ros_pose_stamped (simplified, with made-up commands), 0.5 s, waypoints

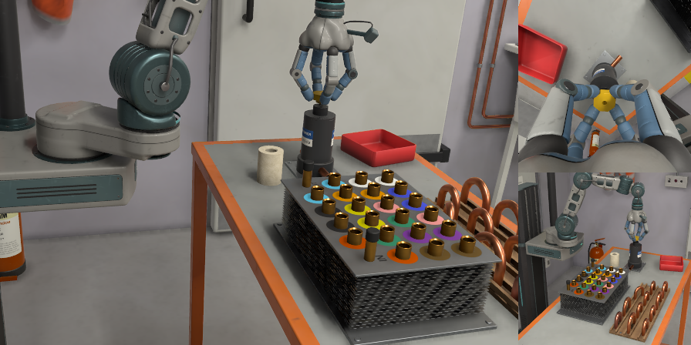R 559 0 180, 0 0 -100, -100 9 0, 31, tips 0 -25 156, 25 0 157, 0 25 157, -25 0 157. Base. Camera 44 -1222 531, 28 88 -38, 96 -28 6
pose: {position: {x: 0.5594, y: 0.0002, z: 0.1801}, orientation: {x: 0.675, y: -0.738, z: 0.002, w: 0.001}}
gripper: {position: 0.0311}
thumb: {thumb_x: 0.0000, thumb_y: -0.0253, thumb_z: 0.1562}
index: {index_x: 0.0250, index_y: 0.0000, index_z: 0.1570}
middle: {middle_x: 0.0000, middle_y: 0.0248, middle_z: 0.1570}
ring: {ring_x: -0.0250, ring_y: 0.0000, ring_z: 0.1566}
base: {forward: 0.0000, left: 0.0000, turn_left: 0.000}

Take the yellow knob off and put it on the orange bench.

pose: {position: {x: 0.5548, y: 0.0045, z: 0.2034}, orientation: {x: 0.649, y: -0.761, z: 0.002, w: 0.000}}
gripper: {position: 0.0163}
thumb: {thumb_x: 0.0000, thumb_y: -0.0151, thumb_z: 0.1522}
index: {index_x: 0.0059, index_y: 0.0010, index_z: 0.1480}
middle: {middle_x: 0.0010, middle_y: 0.0058, middle_z: 0.1480}
ring: {ring_x: -0.0080, ring_y: 0.0010, ring_z: 0.1486}
base: {forward: 0.0001, left: 0.0000, turn_left: 0.000}
